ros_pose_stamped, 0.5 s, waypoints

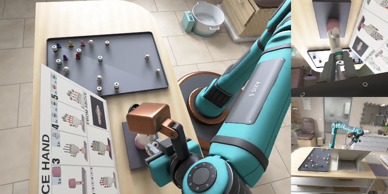R 605 286 196, 13 -56 -82, 97 22 0, 17. Camera 723 382 692, -23 -42 -88, -96 26 12
pose: {position: {x: 0.6052, y: 0.2863, z: 0.1964}, orientation: {x: 0.593, y: 0.746, z: -0.189, w: 0.236}}
gripper: {position: 0.0165}

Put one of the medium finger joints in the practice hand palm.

pose: {position: {x: 0.6049, y: 0.2857, z: 0.1603}, orientation: {x: 0.593, y: 0.746, z: -0.189, w: 0.236}}
gripper: {position: 0.0086}
